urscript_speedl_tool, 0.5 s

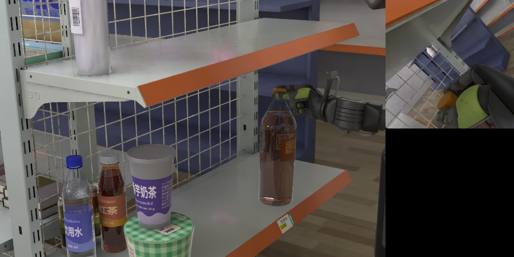R 211 380 1551, -95 2 32, 32 0 95, 24, tips 16 28 113, 25 70 114, 5 67 113, -12 48 55, -26 46 50. Camera 1233, -1 29 96, 100 2 0

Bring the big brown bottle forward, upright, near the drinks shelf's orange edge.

speedl(in_tool([-0.010, 0.000, -0.001, 0.00, 0.00, 0.00]), a=5)
rq_move(222)
set_thumb([-0.020, -0.060, 0.026])
set_index([0.002, 0.032, 0.006])
set_middle([0.000, 0.023, 0.009])
set_ring([0.000, 0.000, 0.000])
set_little([0.000, 0.000, 0.000])
